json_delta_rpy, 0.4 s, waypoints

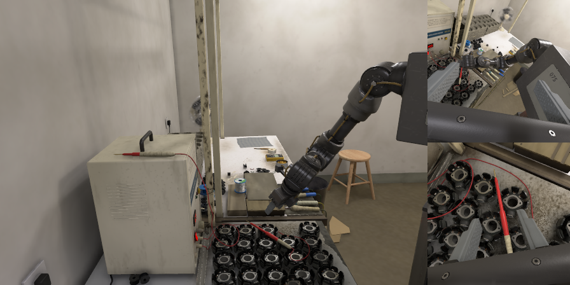R 346 -482 165, -5 -54 -84, -100 9 0, 52. L 424 39 720, -36 -87 -32, -93 30 23, 110. Camera 1141 86 734, -64 -71 -30, -73 68 -5

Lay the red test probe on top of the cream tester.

{"right": {"position": {"x": -1.9, "y": -28.7, "z": -113.3}, "rotation": {"roll": -2.7, "pitch": 0.3, "yaw": -0.2}, "grip": 0.33}, "left": {"position": {"x": 0.1, "y": 0.0, "z": 0.2}}}
